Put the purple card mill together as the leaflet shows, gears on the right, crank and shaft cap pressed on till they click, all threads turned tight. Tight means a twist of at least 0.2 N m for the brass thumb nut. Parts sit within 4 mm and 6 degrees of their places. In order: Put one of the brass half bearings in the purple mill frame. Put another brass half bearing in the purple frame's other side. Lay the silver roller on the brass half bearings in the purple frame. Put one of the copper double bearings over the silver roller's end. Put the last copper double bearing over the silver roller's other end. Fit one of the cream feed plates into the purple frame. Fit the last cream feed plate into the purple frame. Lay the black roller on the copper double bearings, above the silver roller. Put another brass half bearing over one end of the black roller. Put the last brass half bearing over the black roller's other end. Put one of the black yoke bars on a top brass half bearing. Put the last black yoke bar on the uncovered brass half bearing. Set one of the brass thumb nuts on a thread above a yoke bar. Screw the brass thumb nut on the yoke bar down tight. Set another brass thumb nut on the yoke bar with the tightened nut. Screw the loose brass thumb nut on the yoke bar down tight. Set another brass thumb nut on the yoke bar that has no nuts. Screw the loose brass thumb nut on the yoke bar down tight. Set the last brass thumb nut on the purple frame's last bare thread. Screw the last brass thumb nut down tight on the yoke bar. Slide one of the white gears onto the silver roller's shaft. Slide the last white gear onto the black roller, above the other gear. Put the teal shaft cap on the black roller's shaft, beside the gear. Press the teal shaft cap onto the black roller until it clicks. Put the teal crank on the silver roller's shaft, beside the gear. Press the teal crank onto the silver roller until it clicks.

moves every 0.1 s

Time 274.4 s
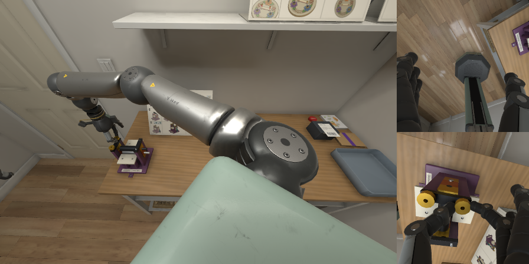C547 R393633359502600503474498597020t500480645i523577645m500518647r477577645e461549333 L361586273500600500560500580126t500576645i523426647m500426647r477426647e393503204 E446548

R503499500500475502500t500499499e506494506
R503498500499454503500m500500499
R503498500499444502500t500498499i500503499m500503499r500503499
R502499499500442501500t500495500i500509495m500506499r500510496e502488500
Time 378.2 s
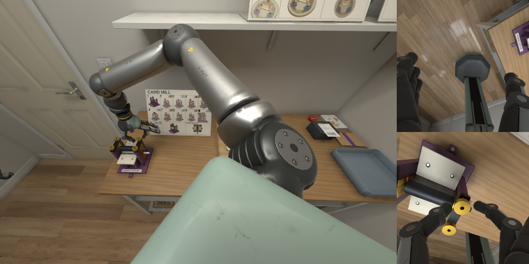C547 R423633358503600502583497555033t500474645i523602629m500524646r477602629e489532354 L361586273500600499560500580126t500576645i523426647m500426647r477426647e393503204 E446548

R501499499500445500500e500501500
R501498499500449500500
R501500499500469500500
R500499499500489500500
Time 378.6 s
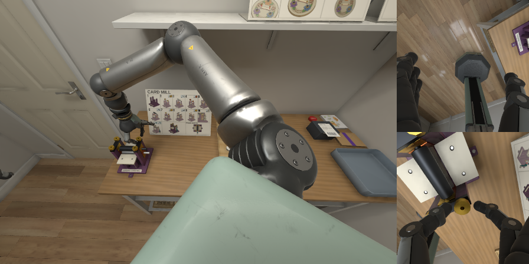C547 R422633358501600503538497592033t500474645i523602629m500524646r477602629e490530354 L361586273500600500560500580126t500576645i523426647m500426647r477426647e393503204 E446548

R501499499500498500500
R501499499
Rt500501500m500499500
Rt500505500m500496500
R501499499500501500500
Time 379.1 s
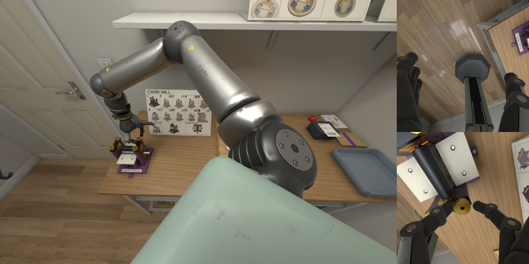C547 R422633358501600503538497593029t500476645i523602629m500523646r477602629e490530354 L361586273500600500560500580126t500576645i523426647m500426647r477426647e393502204 E446548

Rm500496500
Rm500499500
Rt500507498i500498502m500489497r500498502
R502499499500504500500t500517493i500494505m500474489r500495504
R502499499500524500500t500526488i500494505m500463480r500494505
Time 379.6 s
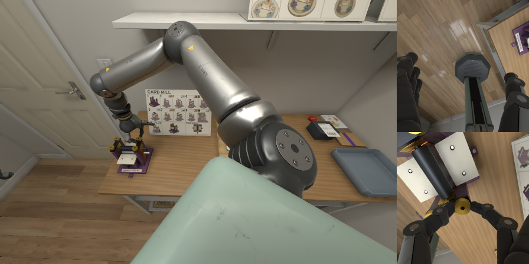C547 R422633358502600503541497591019t500480644i523601631m500517645r477601631e490530354 L361586273500600500560500580126t500576645i523426647m500426647r477426647e393503204 E446548

R502499499500546501500t500520491i500494505m500472486r500494505
R502498499500556501500t500518493i500494505m500475488r500494505
R502498499500558500500t500517493i500493505m500476489r500493505
R502499499500559500500t500516494i500493505m500478490r500493505
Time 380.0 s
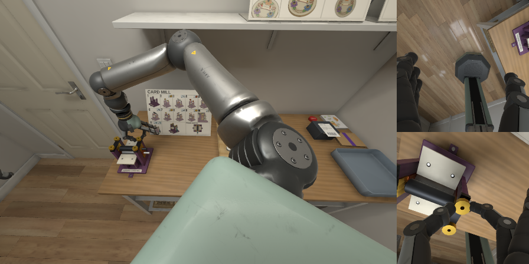C547 R423633358503600501593497537018t500481644i523593637m500516645r477593637e491536356 L361586273500600499560500580126t500576645i523426647m500426647r477426647e393502204 E446548

R502499499500558500500m500479491r500493504e497506500
R502498499500557500500t500515494i500495503r500493504e497502499
R502498499500558500500t500515495m500480492r500493504e498501499
R502499499499558500500t500514495i500496502m500481492r500493504e500501500
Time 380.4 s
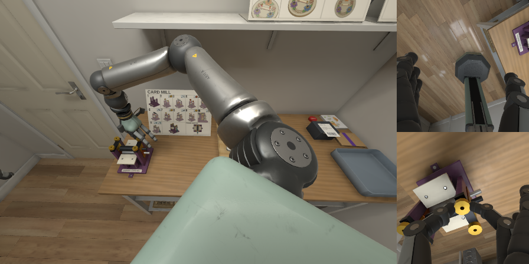C547 R423633358503600499587497451018t500480644i523587641m500516645r477585641e492537357 L361586273500600500560500580126t500576645i523426647m500426647r477426647e393503204 E446548

R501499499500558500500i500496502r500493503
R501499499500558500500i500496502m500482493e502505502
R501498499500558501500t500513495i500496502m500483493r500497501
R501498499500558501500i500496502e503508503
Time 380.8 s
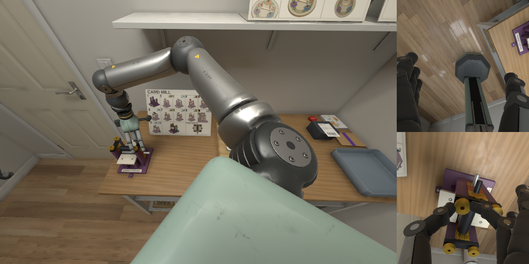C547 R423633358500600497518497402018t500480644i523582643m500517646r477578645e493539358 L361586273500600500560500580126t500576645i523426647m500426647r477426647e393502204 E446548

R501499499499559500500t500512496m500484494e501502501
R501498499499558500500t500511496m500485494
R501498499500558500500i500498501e501504501
R501499499500559501500t500510496m500486494e500500500
